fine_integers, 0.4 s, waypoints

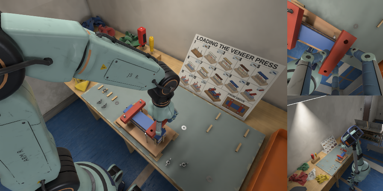R 331 -106 183, 0 -1 -100, -5 -100 1, 50, tips 0 -25 148, 31 19 146, -31 20 147. Base. Camera 91 -270 741, 43 43 -79, 64 -76 -7
33140,-10553,18300,31343,-762,45,4964,0,-2536,14840,3100,1922,14634,-3098,1954,14654,0,0,0

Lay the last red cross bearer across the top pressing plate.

31938,-10088,18000,31366,-772,-44,3471,0,-2118,14727,3085,1662,14599,-3095,1709,14623,-7,-12,0
